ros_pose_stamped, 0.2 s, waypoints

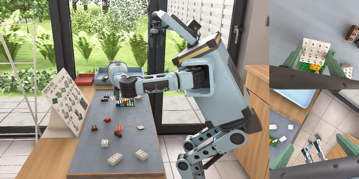R 459 -320 1110, 0 0 -100, -38 -93 0, 110. L 578 146 839, 0 0 -100, 64 -77 0, 63. Base. Camera -80 1413 1446, 36 -86 -36, -92 -39 0
right_pose: {position: {x: 0.4587, y: -0.3200, z: 1.1104}, orientation: {x: 0.981, y: -0.192, z: -0.002, w: 0.000}}
right_gripper: {position: 0.1100}
left_pose: {position: {x: 0.5783, y: 0.1456, z: 0.8386}, orientation: {x: 0.941, y: 0.338, z: 0.001, w: 0.002}}
left_gripper: {position: 0.0628}
base: {forward: 0.0000, left: 0.0000, turn_left: 0.000}

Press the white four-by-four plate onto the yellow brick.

right_pose: {position: {x: 0.4586, y: -0.3200, z: 1.1103}, orientation: {x: 0.981, y: -0.192, z: -0.002, w: 0.000}}
left_pose: {position: {x: 0.5573, y: 0.1109, z: 0.8359}, orientation: {x: 0.962, y: 0.275, z: -0.003, w: 0.001}}
left_gripper: {position: 0.0536}
base: {forward: -0.0001, left: -0.0002, turn_left: 0.000}
